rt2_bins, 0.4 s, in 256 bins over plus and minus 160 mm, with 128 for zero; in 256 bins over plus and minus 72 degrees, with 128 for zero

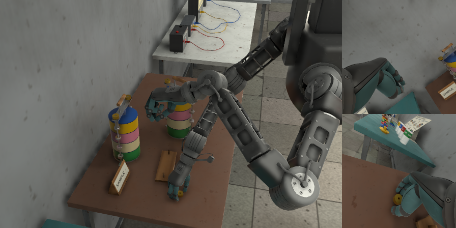R 481 187 15, 0 -1 -100, 64 77 -1, 40, tips 15 19 124, 24 74 125, 6 75 125, -10 41 66. L 557 287 467, 41 5 -91, -90 19 -39, 0, tips 15 -36 122, 24 -49 125, 5 -50 125, -10 -42 59. Base. Camera 430 1193 1125, 7 -81 -58, -100 -8 -1

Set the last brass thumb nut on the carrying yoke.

0 128 127 129 128 128 128 174 129 132 128 128 124 128 128 124 128 128 128 128 128 128 128 128 128 128 254 130 108 119 124 139 123 127 137 122 128 128 128 128 128 128
